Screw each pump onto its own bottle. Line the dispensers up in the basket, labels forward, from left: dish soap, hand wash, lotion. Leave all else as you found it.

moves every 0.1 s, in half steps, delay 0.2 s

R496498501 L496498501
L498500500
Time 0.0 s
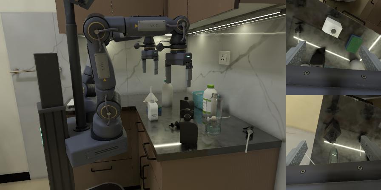C513 R534535448499600500449499586110e457477434 L508531529500600500449500586110e434478554

R498500500e500490500 Le500490500
R498500500e500480500 Le498480502
Re500472500 L496500501e498472502
Re500468502 Le498468502
Re500462502 Le500462502
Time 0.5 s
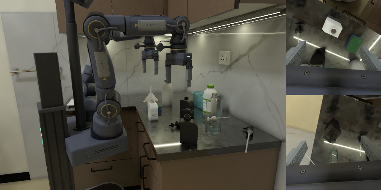C513 R534535448499600501449499586110e457474434 L508531529500600500449500586110e434475554

Re502458502 Le501460504
Re504460501 Le503462504
Re504464501 Le502464502
Re504470499 L496498501e502470500
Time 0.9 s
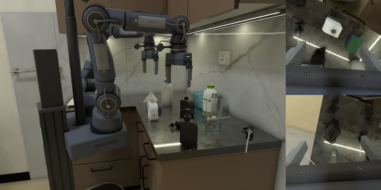C513 R534535448499600501449499586110e458466434 L508531529500600500449500586110e435467555

R496496501e502476500 Le502476500
Re502484502 L498496500
hold
hold
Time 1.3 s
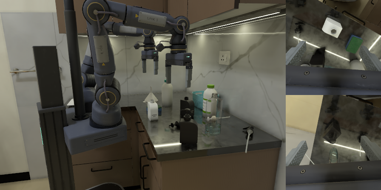C513 R534535448499600501449499586110e459460434 L508531529500600500449500586110e435462555

hold
L496498501
hold
R505498505500504498460
R532502521497524492460
R563506538494546487460
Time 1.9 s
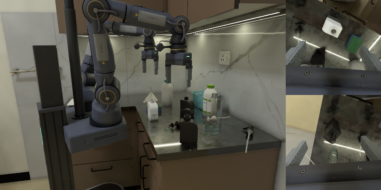C513 R534535448499600501449499586110e459460434 L508531529500600500449500586110e435462555

R589508552493562481500
R605508560494572475500
R609508563495578470463
R607508564499578470500
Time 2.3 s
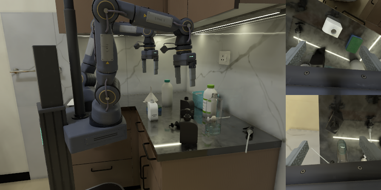C513 R549536456508600494482507598090e474461436 L508531529500600500449500586110e435461555

R610508565503578467500
R603510560505570469500
R576520544504550475500
R545526525501528484500
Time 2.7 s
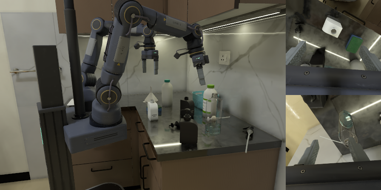C513 R572539469523596485537506593060e493466443 L508531529500600500449500586110e435461555

R518518509501512492500
L496498501
hold
hold
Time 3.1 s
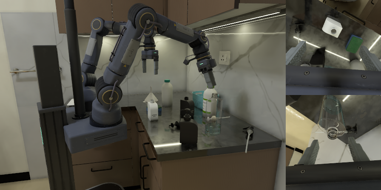C513 R581543474528594481554501584060e498468446 L508531529500600500449500586110e435461555

hold
hold
R494496501
hold
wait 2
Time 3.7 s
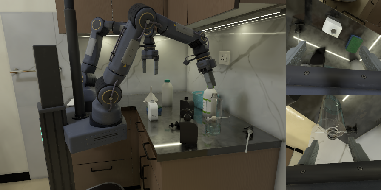C513 R580543474529594481554500584060e498467446 L508531529500600500449500586110e435461555

R505526493500516500488
R510552488502528500500
R512560488502522500500
R510544488
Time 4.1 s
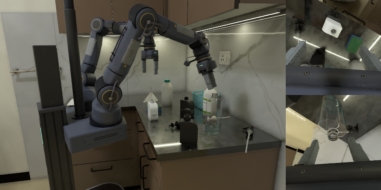C513 R581548473527594479562500578060e501469448 L508531529500600500449500586110e435461555

R505522493
hold
hold
hold
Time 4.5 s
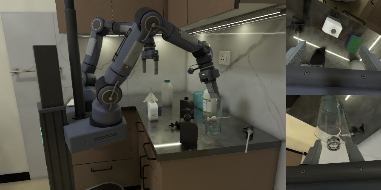C513 R583555471526594478565500576048e504470449 L508531529500600500449500586110e435461555

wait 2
R496498501500500500460
R496498501500500500460
R496498501500500498460
R498498500500500498462
hold
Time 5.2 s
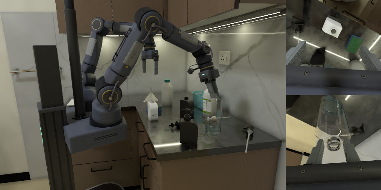C513 R583555471526594478565500576027e504470448 L508531529500600500449500586110e435461555

hold
R496486501
R494464501
R473450506500486500500
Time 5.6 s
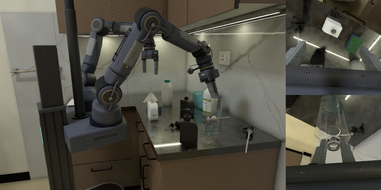C513 R583555471526594478565500576027e504470449 L508531529500600500449500586110e435461555

R435456514500458500500
R402466520500436500500
R386478522500428500500
R382484525498426500500
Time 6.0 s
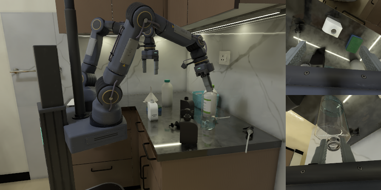C513 R572546473531594486543499590027e490465442 L508531529500600500449500586110e435461555

R381486527498422500500
R379486526498422500500
R376486524500424500500
R386486522500430500500
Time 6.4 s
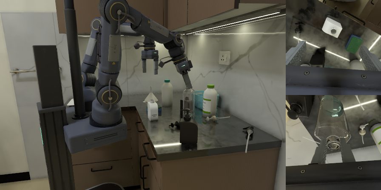C513 R548543478534594503490500600027e467461434 L508531529500600500449500586110e435461555

R406488519500442500500
R437492514498462502500
R469496507498482502500
R490498504500494500500
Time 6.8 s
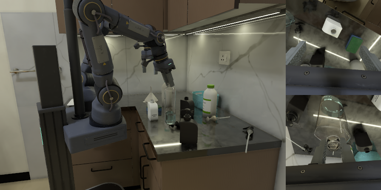C513 R529541482530594517451500587027e451463427 L508531529500600500449500586110e435462555

R498498500
hold
hold
B500500498
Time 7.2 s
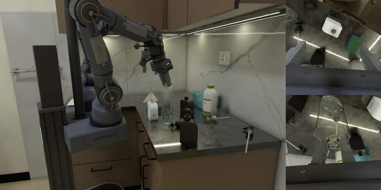C513 R528541482529594518449500586027e450464427 L508531529500600500449500586110e435462555

B500500493
B500499485
B499499476
B499498468
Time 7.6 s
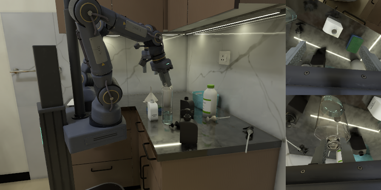C513 R528541480530594517450500587027e449464426 L509531527500600500450500587110e436461554

B499498461
B499497454
B499497446
B499497440
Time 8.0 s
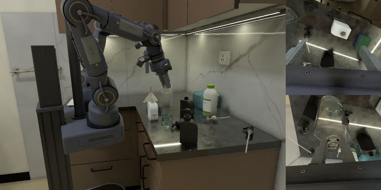C513 R525541467531594514460500592027e441464422 L512531516500600500460500592110e443461551

B499497434
B498496428
B498496423
B498496419
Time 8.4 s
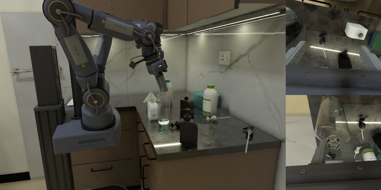C513 R518541447533594508478500598027e427464418 L514531497500600500478500598110e453462544

B498496417
B498496416
B498496413
B498495413
